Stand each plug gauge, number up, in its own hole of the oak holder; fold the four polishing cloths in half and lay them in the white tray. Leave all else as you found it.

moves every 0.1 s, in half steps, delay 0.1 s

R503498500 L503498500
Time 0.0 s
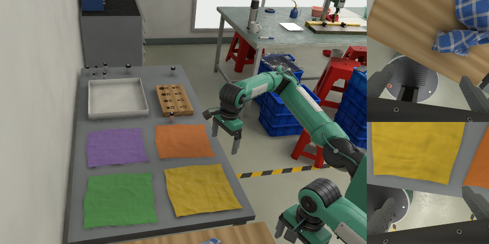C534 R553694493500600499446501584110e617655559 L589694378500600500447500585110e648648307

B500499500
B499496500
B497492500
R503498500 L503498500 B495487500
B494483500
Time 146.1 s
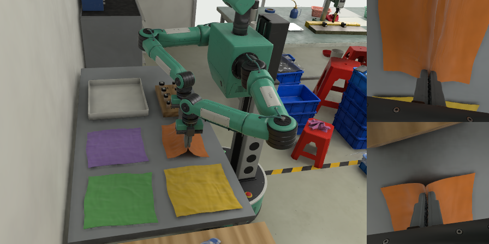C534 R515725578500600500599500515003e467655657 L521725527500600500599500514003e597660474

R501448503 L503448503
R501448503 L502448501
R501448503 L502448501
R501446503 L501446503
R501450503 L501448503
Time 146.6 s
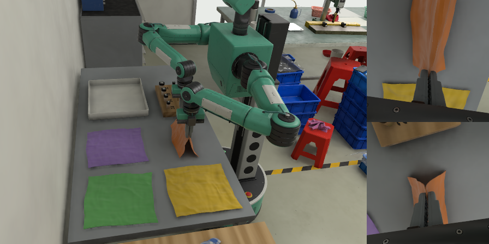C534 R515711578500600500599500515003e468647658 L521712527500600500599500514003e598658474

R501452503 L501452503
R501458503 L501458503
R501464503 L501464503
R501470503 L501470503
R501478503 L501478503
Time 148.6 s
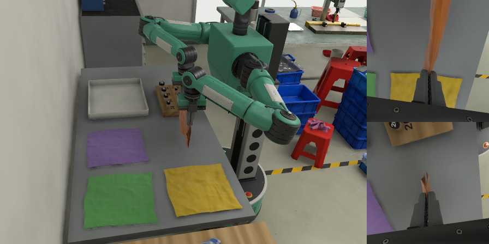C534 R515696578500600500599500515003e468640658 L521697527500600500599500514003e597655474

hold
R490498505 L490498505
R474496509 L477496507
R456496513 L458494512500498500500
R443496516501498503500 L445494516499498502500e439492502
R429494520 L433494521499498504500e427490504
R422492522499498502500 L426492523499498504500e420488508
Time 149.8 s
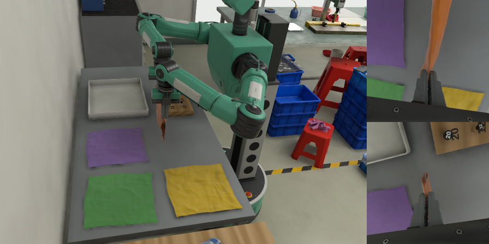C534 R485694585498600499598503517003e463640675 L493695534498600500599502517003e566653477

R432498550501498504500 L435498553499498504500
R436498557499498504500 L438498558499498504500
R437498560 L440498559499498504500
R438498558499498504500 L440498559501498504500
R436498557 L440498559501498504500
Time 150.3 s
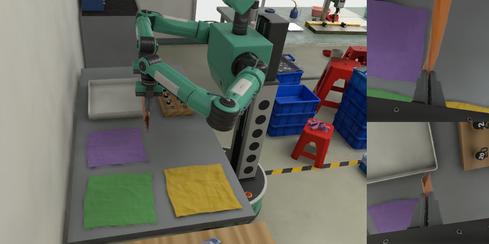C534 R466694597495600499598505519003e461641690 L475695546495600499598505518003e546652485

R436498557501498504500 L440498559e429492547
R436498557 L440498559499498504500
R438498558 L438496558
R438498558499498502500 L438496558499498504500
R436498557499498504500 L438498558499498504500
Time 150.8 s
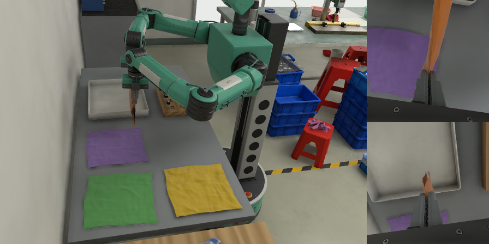C534 R449694611493600499598507520003e461643705 L458695561493600499598507520003e528650497

R436498557499498504500 L440498559500498506500
R436498555501498504500 L440498559
R438498556e508500536 L440498557
R436498557499500504500 L438498556499498504500
R436498557499498504500 L438498556498498506500
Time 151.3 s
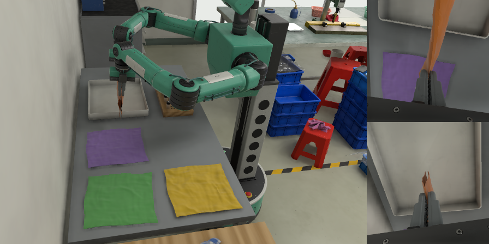C534 R431694626490599498597510522003e463644717 L441695576491600498597509521003e513650512

R436498555 L440498559
R436498555501498504500 L440498557499498504500
R437498554 L440498557501498504500
R437498554499500504500 L439498554500498506500
R431504545499498504500 L433504546500498506500
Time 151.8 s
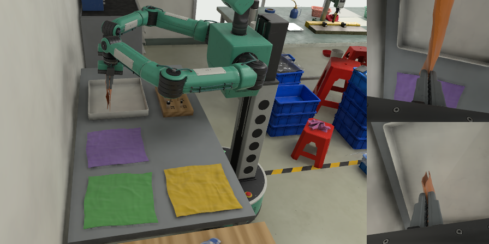C534 R414695641487599498596513523003e465645725 L425695591488599497597512523003e501649531

R426512535498498506500 L430512537498498506500
R429516526500498506500 L432516529498498506500
R439516521501498504500 L442516524500498506500
R459520510499498504500 L461522511500498506500
R477526501 L475528500
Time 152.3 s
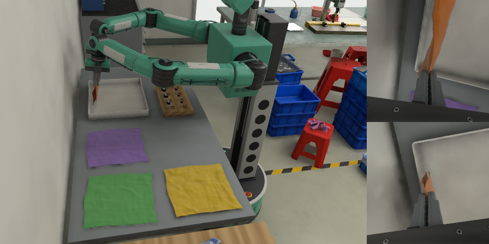C534 R395698651484599496596516524003e464648724 L407698601485599496596516524003e494650552

R487524496 L487526496
R491518495 L493518496
R499508497 L497510495
R503502499
hold
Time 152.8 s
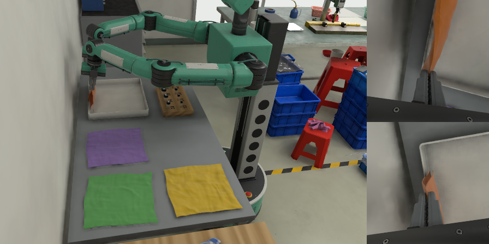C534 R391704651483599496595517525003e464651722 L402704601483598496595517524003e493653556

hold
hold
hold
R503496497 L505498497
R504496495 L506498495
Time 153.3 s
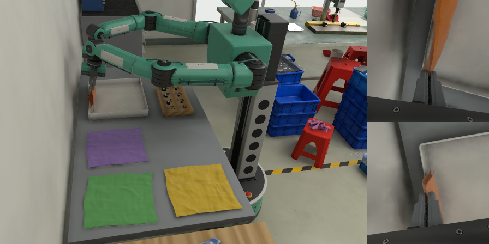C534 R391704651483598496595517525003e464651722 L402704601483598496595517524003e493653556

R504496495
hold
hold
hold
hold
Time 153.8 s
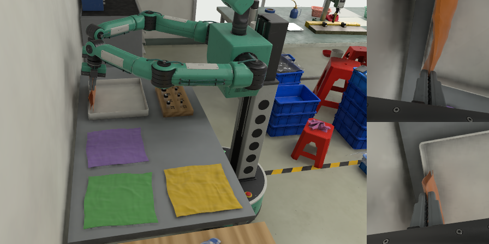C534 R391704650483598496595517525003e464651722 L403704601483598496595517524003e493653555

hold
hold
hold
hold
hold
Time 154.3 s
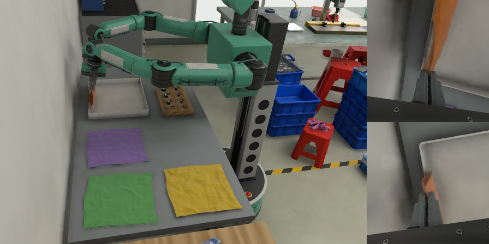C534 R391704650483598496595517525003e464651722 L403704601483598496595517524003e493653555

R504502499 L503502499
R504510499500498500500 L504508499
R504518501499498502500 L504516499499500502500
R506522500 L506520500
R514522502499500504500 L515522500501500504500
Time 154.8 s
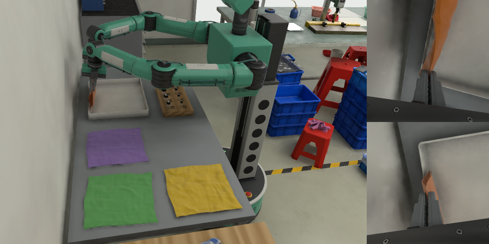C534 R391706651483598495595518526003e464652722 L403706601483598496595518524003e493654555

R522520503500500506500 L522522503500500506500
R530518505500500506500 L529520503498500506500
R532518504498500506500 L532518506498500506500
R532518506498500506500e507504523 L532518506498500506500
R530520505498500508500 L532520504500500506500
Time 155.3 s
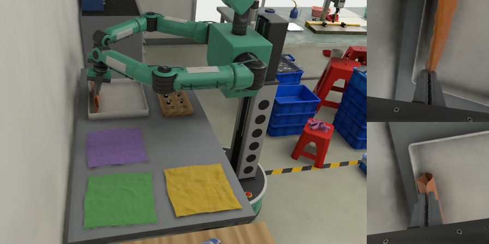C534 R396712652478598495594522525003e466655729 L408712602478597495595522524003e495657548

R530518505498500508500 L530518503500500508500
R530522505498500508500 L530522503498500508500
R529520503498500508500 L528520505498500508500
R530522505498500508500 L528522505498500508500
R528522505498500508500 L528522505500500508500
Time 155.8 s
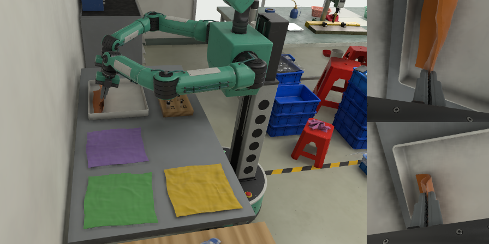C534 R404718653472596493592529525003e469657736 L415718603472596493593529523003e497659541

R526522504500500506500 L526524504500500508500
R526524504500500506500 L526524504498500506500
R526524504498500508500 L526526504498500506500
R523526505498500508500 L524526503498500508500
R522526503498500508500 L522526503498498508500
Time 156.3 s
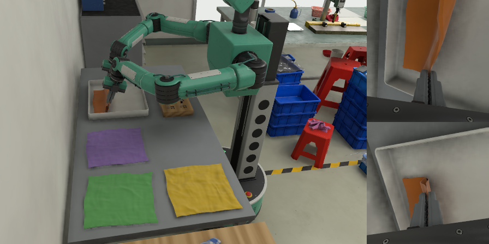C534 R410725655466594492590535524003e471660742 L422725605466594492591535523003e499662537

R520524502498500508500 L520524502500498508500
R520522502498500506500 L518522502500500506500
R516516501501500504500 L516518501498500506500
R515514500501500504500 L515514500499500504500
R510510501 L511510499
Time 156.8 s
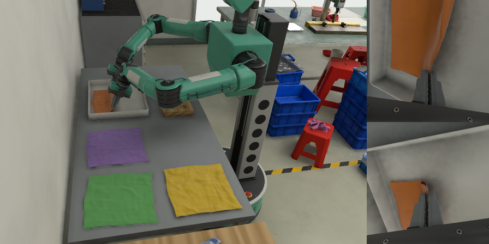C534 R415731656461591490588541524003e473663745 L426731606460591491588541523003e500665535

R508506500 L507506498
L504502499499500502500
hold
hold
hold
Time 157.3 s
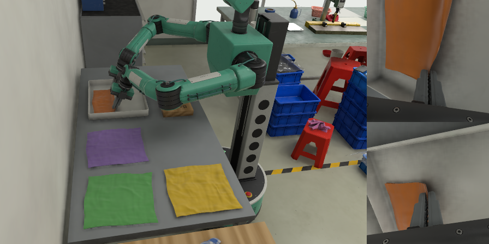C534 R416733656460591490588542524003e474664746 L428733606459591490588542522003e500666534

R500498500499500502521 L503498499500500500522
L504496499
R506492502 L506492500
R510484501 L510486501
R516476503499500497500 L516476501501500498500
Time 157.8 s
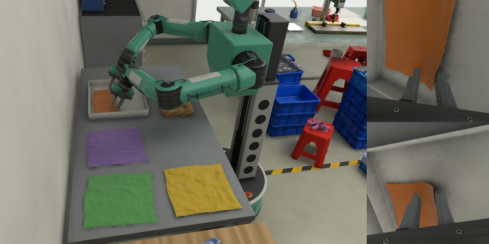C534 R416733656459591490587542524024e474664746 L428733606459591490588542522025e500666534

R520470502500500494504 L520468502502500494504
R520462502504500489500 L520462502504500489500
R518456502505500485507 L520458504503500484506
R512454502506500481500 L514454502504500480500
R510454501507500479508 L510454503505502478508
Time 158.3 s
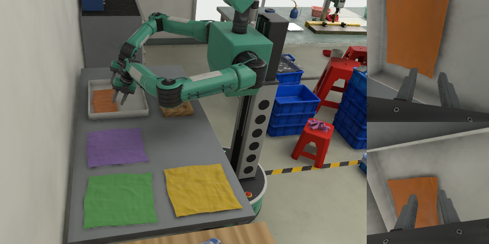C534 R420725657466593491590536524035e474660747 L432725607466594492591535523035e500662533

R507454498505500478500 L506456500507502479500
R504458499504500482505 L504458499505500483505
R503464499504500487500 L503464499502500486500
R503470499504500489500 L503470499502500488503
R503478499503500490500 L503478499503500490500
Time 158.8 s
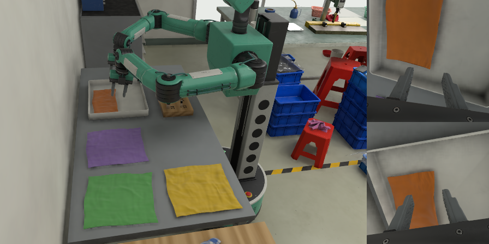C534 R421714657482598495595519525048e472655744 L433714607482598496595518524048e499658535

R502484501502500494500 L503484499502500494500
R503490499 L503490499
R503494499501500498503
hold
hold
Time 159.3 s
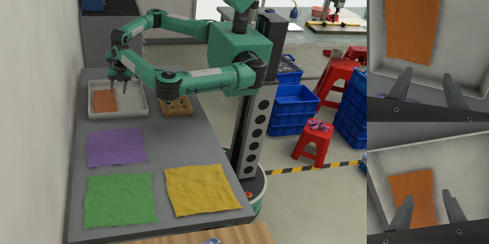C534 R421711657487599496596513526051e471654742 L433711607487599497596513524051e499657536

hold
hold
R505498483 L505498483501500498500
R508498463 L510498463
R512498437501500498500e474494444 L512498437501500498500
R515498419501500496500 L516498417501500496500
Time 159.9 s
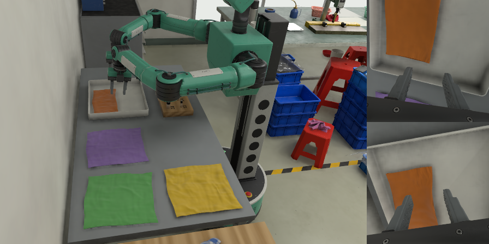C534 R422711654488599496596513526051e470654739 L434711604488599497596512524051e500657533

R516498409501500496500 L516498409e532496439
R516498409501500496500 L518498409501500496500
R518498409501500496500 L518498411502500494500
R518498409501500496500 L518498411
R516498411501502496500 L516498411501498496500
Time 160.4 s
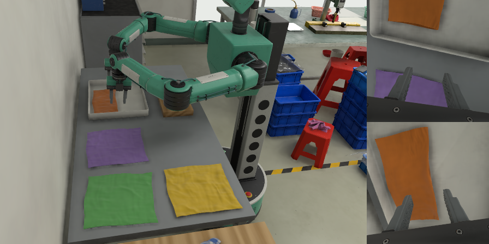C534 R425711631492600497596509526051e463653720 L437711581491600498597509524051e509656517

R516498411501502496503 L516498411501498496503
R516498411 L517498411501500496500
R517498411501500498500 L517498413501500496500
R517498411501500496500 L517496413499500496500
R517498411501500496500 L515496412499500496500
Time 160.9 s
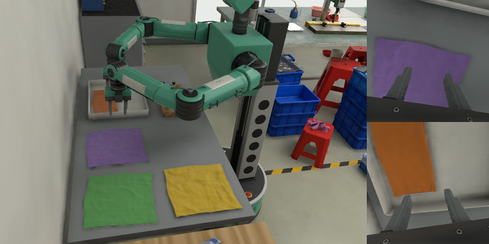C534 R429711607495600499597505525054e460653697 L441711558495600500597505525054e520657504

R516498411501500496500 L516496411501500496500
R516498411 L518498411501500496500
R515502412501500498500 L517502413501500496500
R516506415499500497500 L516506417499500496500
R516516417 L514516416e527500479
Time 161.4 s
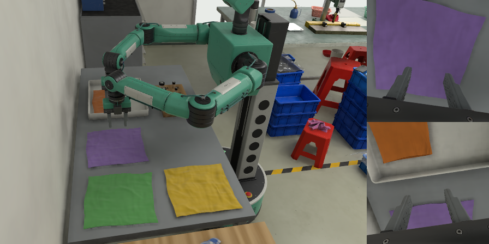C534 R433711583499600501597501525054e462654672 L445711534499600501597501525054e531658495

R513524420e532512405 L513524420
R512526428 L512524428
R510518440 L510520440
R508516461 L508516461
R505508477 L505508477
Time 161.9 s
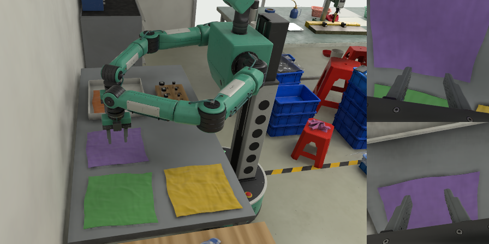C534 R436717563500600500597500525054e470657650 L449717514500600500597499525054e538658489

R503502490 L502502492
L503498499
hold
L501496503
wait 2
R503498505 L501496504
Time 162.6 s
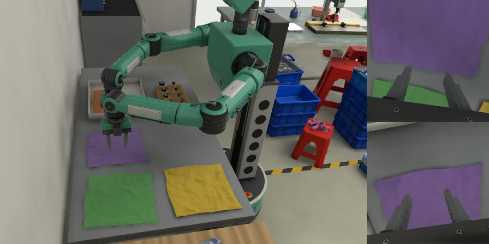C534 R437718559499600500597501525054e473658646 L449718510500600500597500525054e540659488

R502498507 L500496506
R500498506 L500496506
hold
hold
hold
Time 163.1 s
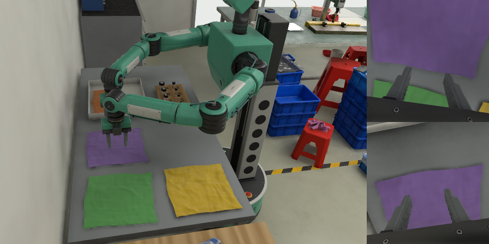C534 R436718560499600500597501525054e472658647 L449718511500600500597500525054e539659489

R503514505 L502514501
R502530507 L502532501
R500540506501500498500 L502542501
R501540504 L500542500501500503500
R501538504 L502540501
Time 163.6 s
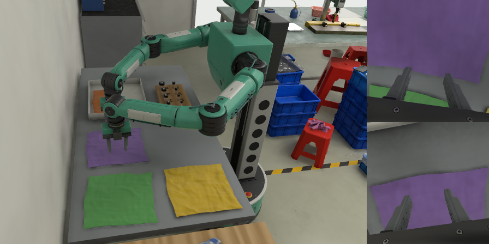C534 R436725560500600500597500525054e472661647 L449725511500600500597500525054e539661489

R501538504 L502540501
R501538503 L502540501
R503536503 L499538502
R503526503 L501526503
R501514503 L501512503
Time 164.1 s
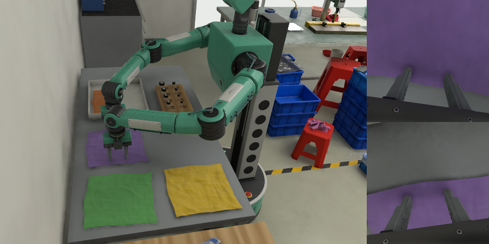C534 R436735561500600500597500525054e474666646 L449736510500600501597500525054e539666489

R501506503 L502506501
R503504503 L504504501
R503502503 L501502503
L501500503
hold
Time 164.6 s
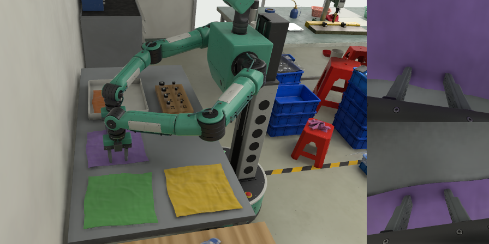C534 R436737561500600500597500525054e474668645 L449738510499600501597500525054e539667489

hold
R501502503 L501502503
hold
R501502503 L501504503
hold
hold
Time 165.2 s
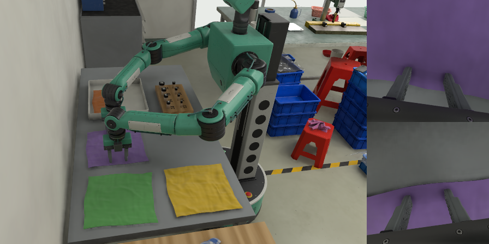C534 R436738561500600500597500525054e474668645 L449738510500600500597500525054e539667490

R501502503500500500490 L501504503500500500490
hold
hold
hold
R501502503500502500490 L502502501500500500490
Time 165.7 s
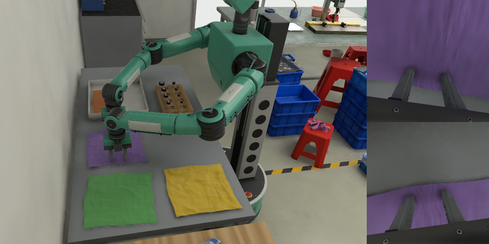C534 R436738561500600500597500525044e474668645 L449738510500600500597500524044e539667490

hold
hold
hold
R501502503499500502490 L499502502499500502490
hold
R501502504500500500497 L502502501500500500497
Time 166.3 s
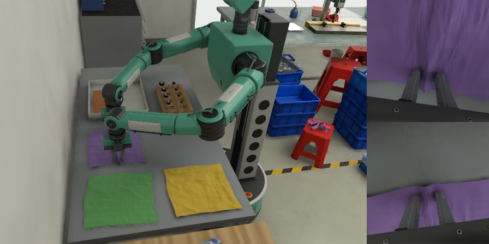C534 R436738561500600500597500524025e474668645 L449738510500600500597500524025e539667490

hold
R499504502500500500492 L500502500500500500492
hold
hold
hold
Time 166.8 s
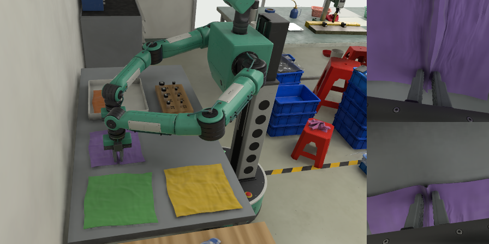C534 R436738561500600501597500524014e475668644 L449738510500600500597500524014e539667490

R501502504500500500493 L501502503500500500493
R501502504500500500493 L501502503500500500493
R501502504500500500495 L502502501500500500495
hold
hold
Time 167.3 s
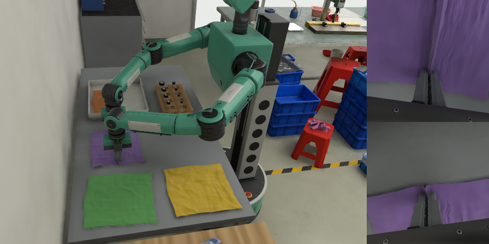C534 R436738560500600501597500525002e474668644 L449738510500600500597500524002e539667490

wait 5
R501492504 L502492501
R503480505 L502480501
R503460503 L501460503
R503444503 L503444503
R501432504 L503430503
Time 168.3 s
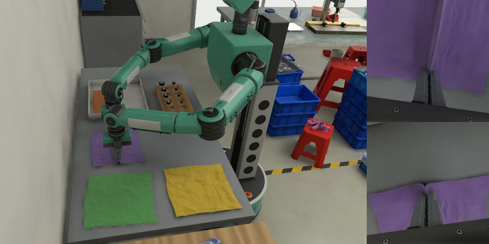C534 R436732560500600501597500524002e474666645 L449733510500600501597500524002e539666489

R503426505 L503426503
R502422507 L503422505
R503424509 L502422507
R504424514 L503424511
R505426518 L505426516
